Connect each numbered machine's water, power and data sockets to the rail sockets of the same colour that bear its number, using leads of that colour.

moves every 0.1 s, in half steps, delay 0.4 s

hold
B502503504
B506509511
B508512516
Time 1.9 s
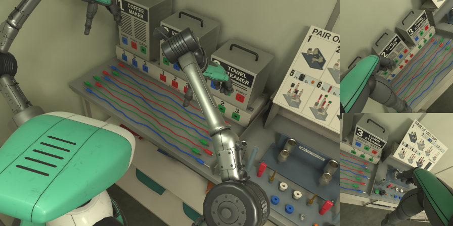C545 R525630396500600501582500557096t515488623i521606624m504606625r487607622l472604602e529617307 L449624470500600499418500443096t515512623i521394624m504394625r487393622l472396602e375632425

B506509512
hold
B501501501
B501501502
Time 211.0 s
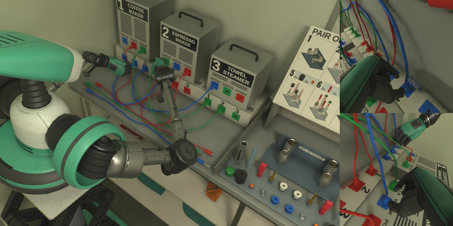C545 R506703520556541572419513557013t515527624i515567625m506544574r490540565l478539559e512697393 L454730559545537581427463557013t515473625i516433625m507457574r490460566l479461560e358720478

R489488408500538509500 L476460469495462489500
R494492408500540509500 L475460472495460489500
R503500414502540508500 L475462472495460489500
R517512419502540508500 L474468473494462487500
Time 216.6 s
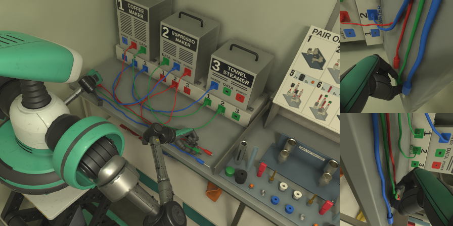C545 R534741435568564465546500589002t515535623i516560624m507544566r490540558l479540553e502713347 L408741537441564549437500423002t515464624i515440626m507457573r490460565l479461558e356733447

R498450501t501505499r499501499 L502450499t501490497i500512496m500500497r500500497l500500498
R498454501 L502454499t502491498i500510497m500500497l500499498
R500466500i501494499 L501466497m500500497r500499498l500499498
R500482500 L500482500t502490497m500500497
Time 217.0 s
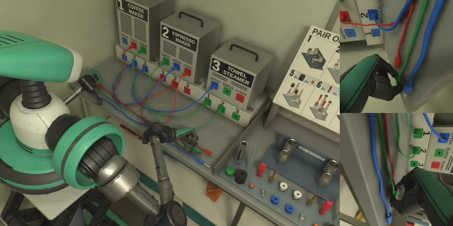C545 R534739435568564465546500589002t515535623i516560624m507544563r490542557l478541551e502713347 L408740537440564548437499423001t515464624i517440626m507456569r490460561l479460555e357733447

Lm500499498r499499499l500499499
hold
Lt501490497r499499499l500499499
hold
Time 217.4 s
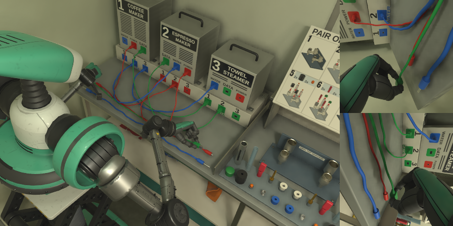C545 R533731435568565465546500589004t515534623i516561625m507545563r490542556l478542551e504712348 L408731537441564548437499423002t515465625i516440626m507456565r491460558l479460553e359733450

R499496498 L498496496
R491488491495500503500 L492488488r500498499
R482478480490500507500 L482478476
R470470465484500512500 L469470457
R464468457479500517500 L462470449
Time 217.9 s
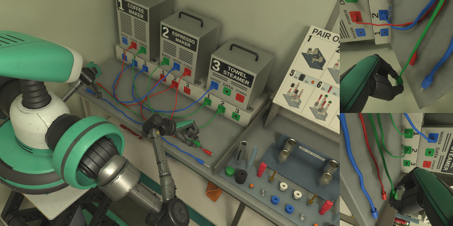C545 R533730435568564465546500589004t515534623i516561625m507545562r490542556l478542551e504712348 L408731537441564548437500423003t516465625i516440626m507455563r490458557l478458551e360733450

R468476462481500516500t500508498i501492497r500501500 L465478455
R479486475485500511500t500510497i501490496 L476486467t501488496i502512496
R495492494488496503500 L492494484499500503500t501487496i502513496m500500499
R511492508487490500500t501507498i501494498 L506496495500502504500t501490497i502510497
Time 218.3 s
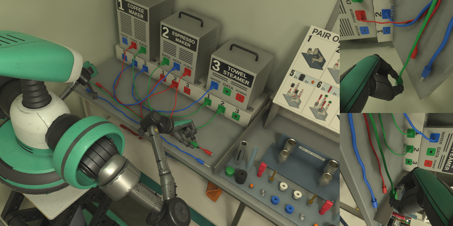C545 R529725430564565460545510589004t515534623i516561625m507545562r490542556l478542551e505711348 L404726531441564549436500423003t516465625i516440626m507455563r490457556l478458551e357733448

R524488517481484498500i501494499 L518494500500506509500i501510497
R531484523476478496500 L525492501500508513500
R535480527473474495500i501493498 L534490501497510517500
R538480528471472496500t501509498i501491497 L540488501497512517500
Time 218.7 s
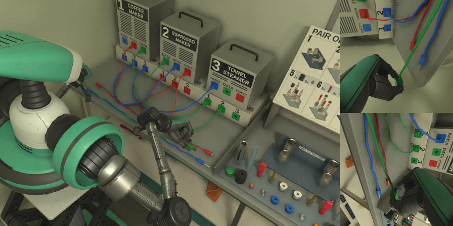C545 R525723426561565454543522588003t515534624i516560624m507545562r490543556l478542551e506710349 L400723525440564549436499423003t515465625i516440626m507455563r490457556l478458551e353733443

R538480528473472495500t501511497i502489496 L542488500498512519500
R537480527473472495500t501513496i502488496 L542486500498514519500
R536478525473472495500t501515495i502486495 L542486500496514520500
R539478526471472496500t502516494i503484494 L542488500496514520500
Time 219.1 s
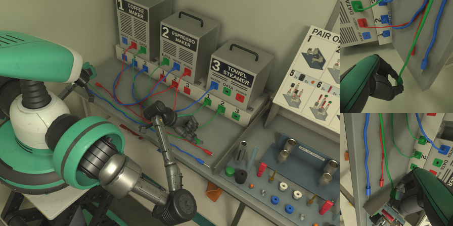C545 R532719431570555454530536588003t515534624i516560625m507545562r490543556l478542551e509708354 L405721525438558552432492427003t515465625i515440626m507455562r490457556l478458551e356733447

R539480526471472496500i503484494 L542488500498514519500
R537480527473472495500t502516494 L542488500498514519500
R536480525473472495500 L542486500498514519500
R536478525473472495500 L542486500497514517500
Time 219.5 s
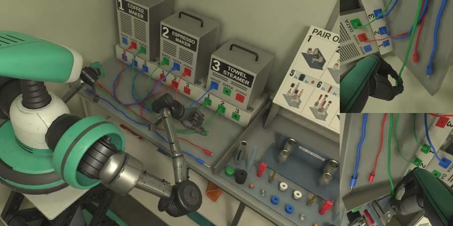C545 R540714436580544459514553584002t515535624i516560625m507545562r490543556l478542551e513704359 L414719525435550557427481434003t515465625i515440626m507455562r490457556l478458551e362732454

R539478526473472495500 L542486500497514517500
R536482525473472495500 L542488500498514519500
R536490525471474496500 L540488501498512519500
R532500525471474496500 L540486501498514519500
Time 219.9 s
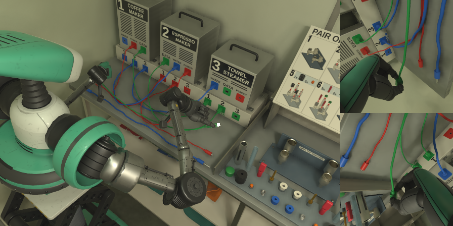C545 R548710442589533467501569573002t515535623i516560625m507545562r490543556l478542551e517699363 L423716526435542563424470442003t515465625i515440626m507455562r490457556l478458551e369731460

R529514524473472495500 L540486501496514520500
R524528522473472495500 L542488500496514520500
R524536522473472495500 L542486500498514519500
R524540522471472496500 L539486499498514519500
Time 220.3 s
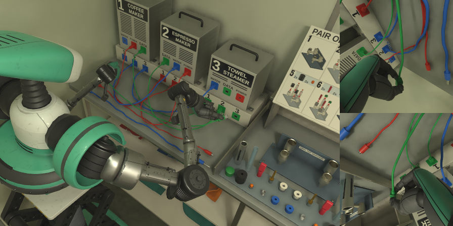C545 R556707448595525479491582556002t515535623i516560625m507545562r490543556l478542551e519695367 L432713526436535568424459449003t515465625i515440626m507455562r490457556l478458551e376729464

R524540522471472496500 L539488499498514519500
R524540522473472495500 L540488501498514519500
R524538522473472495500 L542486500497514517500
R524538522473472495500t503515495i502485494 L542486500497514517500
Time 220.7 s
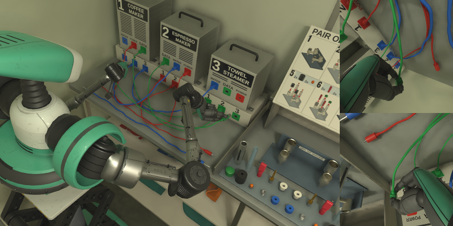C545 R562712453598519494485592537002t515535623i516560625m507545562r490543556l478542551e520694370 L440710526439527574426447458003t515465625i515440626m507455562r490457556l478458551e383726468

R525536524473472495500t503514495 L540486501498514519500
R524536526474474497500t503513496i502487495 L538486500498514519500
R524536526477478498500t502515495i502485495 L539486499498514519500
R524534526481482498500t502516494i502484494 L538488500497512517500
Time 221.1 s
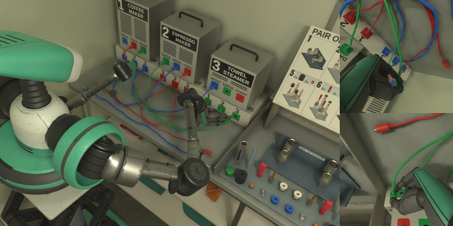C545 R567720459598516509483598514002t515535623i516560625m507545562r490543556l478542551e519694372 L449707526443520580430437466003t515465625i515440626m507455562r490457556l478458551e390722470

R525532528488488499500 L531488501497510517500
R522530527495494498500 L525490501497510512500
R517524521 L518494500499508507500
R509514514500498500500t501515495 L511496499500504504500
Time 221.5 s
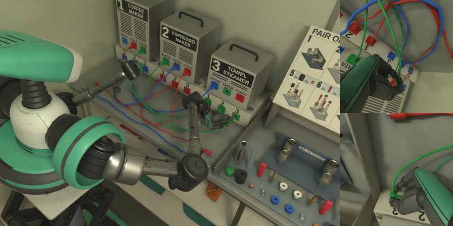C545 R572728464596516523485599494002t516535624i516560625m507545562r490543556l478542551e519694376 L458704527449514585437427473003t515465625i515440626m507455562r490457556l478458551e396718473

Rt501510497i502490497
Rt500506498i501493498
R502500499 L500500500
hold
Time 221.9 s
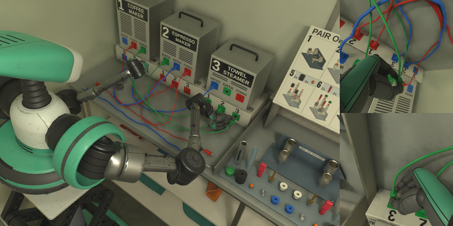C545 R576734469595516526486598489002t515535623i516560625m507545562r490543556l478542551e517695382 L463703527452511587441422478003t515465625i515440626m507455562r490457556l478458551e401715474

hold
R502502504507498501500
R504504505512494503500
R505502506510496502500
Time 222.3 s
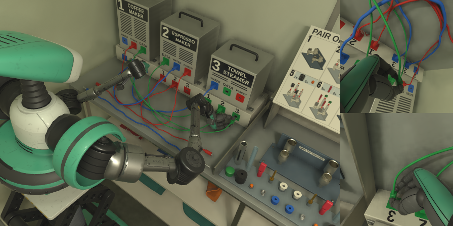C545 R576734470595517527486598489003t515534624i516560625m507545562r490543556l478542551e517695383 L463702527453510587442422478003t515465625i515440626m507455562r490457556l478458551e401714474

R507500510
R508498512
R508498512
R506500513t501509498i502491498
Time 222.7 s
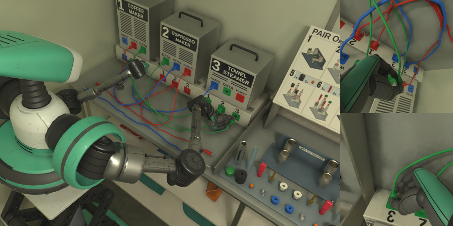C545 R577735471594516530485599494003t515534624i516560625m507545562r490543556l478542551e517695381 L463702527452511587442422478003t515465625i515440626m507455562r490457556l478458551e401714474

R507500514t501511497i502489497
Rt501512497i502487496
Rt500514496i502485495
Rt500516495i502483494
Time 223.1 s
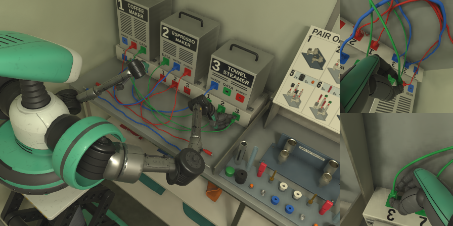C545 R577735472594516531485599494003t515535623i516560625m507545562r490543556l478542551e517695382 L463702526453511587442422478003t515465625i515440626m507455562r490457556l478458551e401715474

Rt501517494i503482493
R505500506502500499500
R507500505503492501500
R507500501503484501500
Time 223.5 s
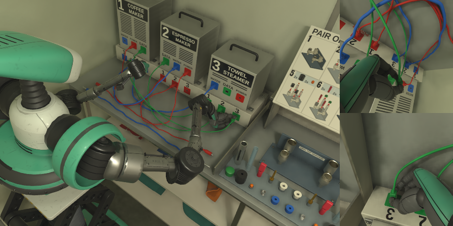C545 R577735473594516531485599494002t516536624i516561625m507545562r490543556l478542551e517695383 L463702526453511587442422478003t515465625i515440626m507455562r490457556l478458551e401715474

R506500499503478501500
R504502500503478501500
R504502503503484501500
hold
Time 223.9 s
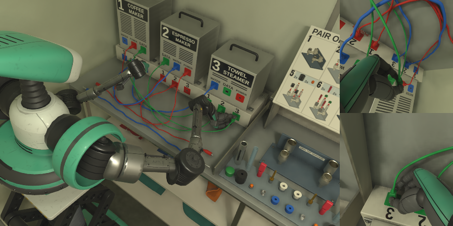C545 R578735473592516535485599495002t517536624i518561625m507545562r490543556l478542551e517695382 L463702527453511587442422478003t515465625i515440626m507455562r490457556l478458551e401715474

hold
R503498510496512502500t500520492i501478491
R501496515494522501500t501526489i502473488 Lt500491497
R503496521494518501500t502526488i504472487
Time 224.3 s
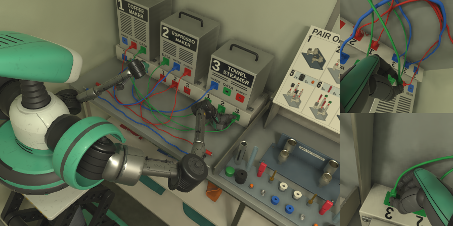C545 R578735473587516546485599495002t517536624i518560625m507545562r490543556l478542551e519694376 L463702526452510587442422478003t515465625i515440626m507455562r490457556l478458551e401715474

R509498523495508503500t503526488
R514498520
R517498521497498504500i503471486
R517498521
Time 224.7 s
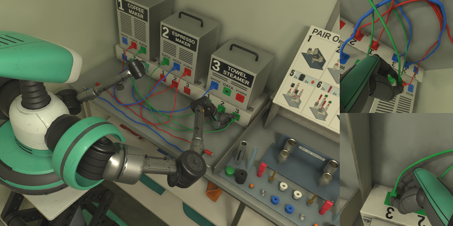C545 R578734473591517538484598493001t516537624i516560625m507545562r490543556l478542551e518694380 L463702526453510587442422478003t515465625i515440626m507455562r490457556l478458551e401715474

hold
hold
R513500514503492501500
R515500513504482500500
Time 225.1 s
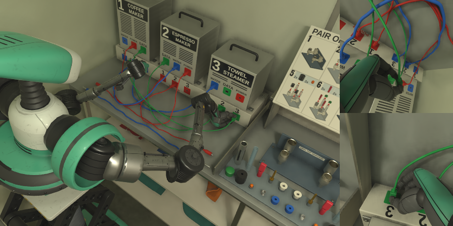C545 R579734475591521536481598490000t518538623i517561626m507545562r490543556l478542550e517694384 L462702526453510587442422478003t515465624i515440626m507455562r490457556l478458551e401714474

R516500515504484500500
R517500516
hold
R515502517
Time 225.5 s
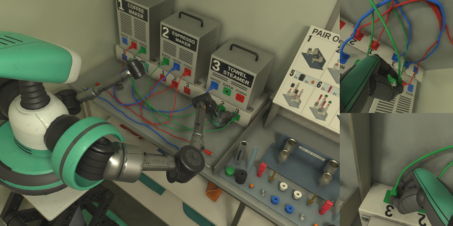C545 R579734475589521540481598490000t518539623i517562626m507545562r490543556l478542551e517694384 L462702526453510587442422478003t515465624i515440626m507455562r490457556l478458551e401715474

hold
hold
R503500501
R492500488
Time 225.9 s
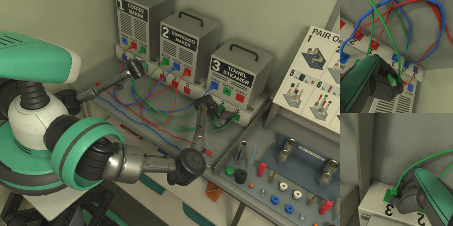C545 R579734475587521544481598490000t519539622i517562626m507545562r490543556l478542551e518693382 L462702526453510587442422478003t515465624i515440626m507455562r490457556l478458551e401715474

R492500488
Rt500521491i503473488
Rt501523490i504471487
Rt501525489i504470486
hold
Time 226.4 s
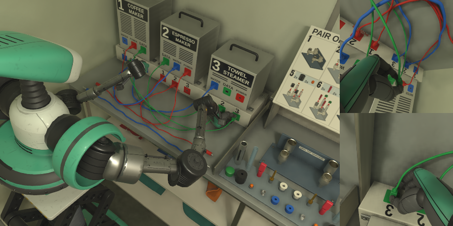C545 R579734475587521545482598491000t518539623i517562626m507545562r490543556l478542551e519694379 L463702527452511587442422478003t515465624i515440626m507455562r490457556l478458551e401715474

hold
hold
Rt502523490i505473488m500500501l500500501
Rt501512496i503484494m500498503r500499502l500500503
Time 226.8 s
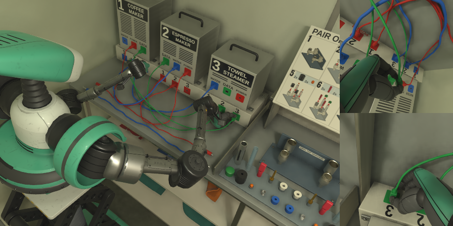C545 R579734474587520545482598491000t516538623i516561626m507545562r490543556l478542551e519694379 L463702527452511587442422478003t515465624i515440626m507455562r490457556l478458551e401714474

Rt500496500i501498499m499500506r500498506l501498507
Rt499490501i499505500m499499507r500498509l501498505
Rt499489501
Ri499505500m500500502r500499503l500500502
Rt500498500i499502500m500500502r500500502
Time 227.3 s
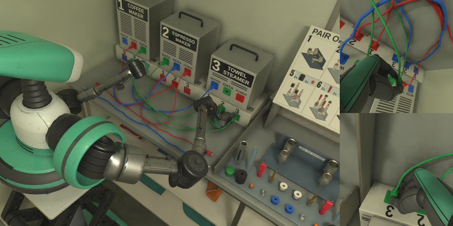C545 R579734474587520545482598491001t516537623i516562626m507544565r490542557l478541553e519694378 L463702527452511587442422478003t515465624i515440626m507455562r490457556l478458551e401714474

R500500500i499500500m500500502l500500502
R497498499i500499500m500500502
R492496497m500500502
R484492494m500500502
